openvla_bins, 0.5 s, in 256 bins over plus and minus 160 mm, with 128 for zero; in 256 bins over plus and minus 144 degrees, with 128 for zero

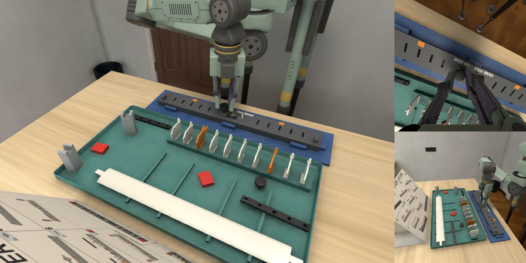R 77 -84 690, 3 74 67, 100 1 -5, 24. Base. Camera 468, -2 -74 -67

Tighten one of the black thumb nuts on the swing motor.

128 128 128 129 170 166 38 128 128 128
